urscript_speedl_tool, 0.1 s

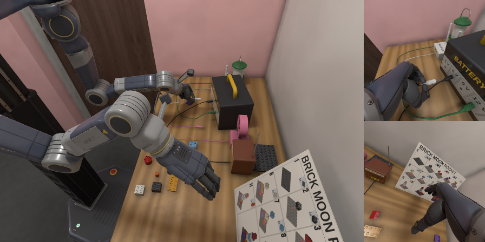R -6 457 242, 0 100 0, 94 0 -34, 96, tips 15 -12 123, 21 106 124, 4 106 125, -13 107 122, -28 104 102. L 19 632 747, 51 85 -11, -1 -13 -99, 0, tips 17 -36 106, 19 -53 108, 7 -44 68, -10 -41 61, -22 -40 55. Base. Camera 693, -5 72 69, 100 7 0

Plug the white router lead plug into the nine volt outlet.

speedl(in_tool([0.000, 0.000, 0.000, 0.00, 0.00, 0.00]), a=5) # right
rq_move(0) # right
set_thumb([0.000, 0.000, 0.000]) # right
set_index([0.000, 0.000, 0.000]) # right
set_middle([0.000, 0.000, 0.000]) # right
set_ring([0.000, 0.000, 0.000]) # right
set_little([0.000, 0.000, 0.000]) # right
speedl(in_tool([0.041, 0.124, 0.084, 0.07, -0.01, -0.27]), a=5) # left
rq_move(255) # left
set_thumb([0.008, -0.003, -0.010]) # left
set_index([0.000, 0.000, 0.000]) # left
set_middle([0.000, 0.000, 0.000]) # left
set_ring([0.000, 0.000, 0.000]) # left
set_little([0.000, 0.000, -0.012]) # left
set_base([0.000, 0.000, 0.00])
